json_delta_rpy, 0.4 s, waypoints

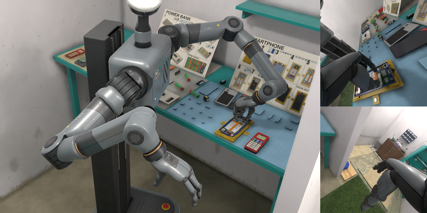R 351 -494 253, 0 0 -100, 100 0 0, 96, tips 17 -13 122, 29 106 123, 6 107 125, -18 107 121. L 470 202 53, 0 1 -100, 98 -19 0, 13, tips 17 -26 124, 25 -66 125, 6 -44 75, -13 -41 67. Base. Camera 519 -1188 1026, -25 78 -57, 95 32 2

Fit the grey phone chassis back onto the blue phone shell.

{"right": {"position": {"x": 0.2, "y": -0.3, "z": 0.4}, "thumb": {"thumb_x": 0.0, "thumb_y": 0.1, "thumb_z": 0.0}, "index": {"index_x": 0.0, "index_y": -0.1, "index_z": 0.0}, "middle": {"middle_x": 0.0, "middle_y": -0.1, "middle_z": 0.0}, "ring": {"ring_x": 0.0, "ring_y": -0.1, "ring_z": 0.0}}, "left": {"position": {"x": -14.3, "y": 28.2, "z": 8.5}, "rotation": {"roll": -0.1, "pitch": 0.5, "yaw": 1.3}, "grip": 0.28, "thumb": {"thumb_x": 0.0, "thumb_y": 11.6, "thumb_z": 0.1}, "index": {"index_x": 1.0, "index_y": -11.8, "index_z": 0.0}, "middle": {"middle_x": 0.0, "middle_y": 0.0, "middle_z": 0.1}, "ring": {"ring_x": -0.1, "ring_y": 0.0, "ring_z": 0.1}}}
